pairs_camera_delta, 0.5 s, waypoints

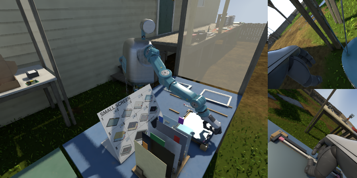R 476 268 830, 11 82 56, 66 37 -66, 6, tips 17 31 106, 18 61 107, 6 43 68. L 85 30 1908, 4 86 50, -100 6 -3, 40, tips 15 -19 125, 21 -75 125, 4 -75 126. Base. Camera 1552, -4 -86 -50

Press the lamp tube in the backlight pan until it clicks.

R: position x=-7 y=-5 z=-5 grip=-6 thumb thumb_x=+0 thumb_y=+5 thumb_z=+0 index index_x=+0 index_y=-4 index_z=+0 middle middle_x=+0 middle_y=+0 middle_z=+6 | L: grip=+1 thumb thumb_x=+0 thumb_y=+0 thumb_z=-1 index index_x=+0 index_y=+0 index_z=+0 middle middle_x=+0 middle_y=+0 middle_z=-1 | base forward=+0 left=+0 turn_left=+0.0
